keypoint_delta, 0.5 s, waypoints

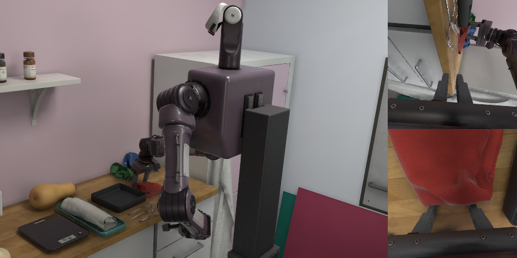R -210 812 1862, -19 97 16, -65 0 -76, 60. L -9 795 1542, -25 21 94, -5 -98 20, 14. Base. Camera 1708, 2 27 96, 100 -6 0

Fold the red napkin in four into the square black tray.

R612501406490496508490497508 L500500500 B500500500
